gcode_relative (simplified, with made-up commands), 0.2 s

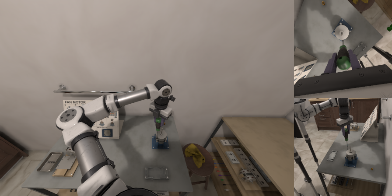R 607 -175 270, 0 0 -100, -81 -59 0, 33. Base. Camera 255 -20 713, 79 -19 -58, -23 -97 0

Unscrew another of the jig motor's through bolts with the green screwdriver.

G91 G1 X0.0 Y0.0 Z0.0 A0.0 B0.1 C25.7 S23.7
